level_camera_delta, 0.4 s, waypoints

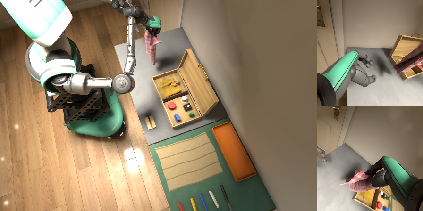R -26 895 801, 2 100 -1, 90 -1 43, 0, tips 12 39 124, 24 46 124, 5 51 125, -10 43 56, -22 42 51. L -107 1063 974, 27 61 -74, -94 0 -34, 32, tips 15 -24 124, 23 -71 126, 6 -70 126, -10 -40 67, -21 -39 60. Base. Camera 1230, 0 93 38, 100 0 0

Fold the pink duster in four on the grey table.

R500500500500500500501t507534483i493484492m500485491r500499500l500500500 L500500500500500500501t500500500i500500499m500499500r500500500l501500500 B500500500
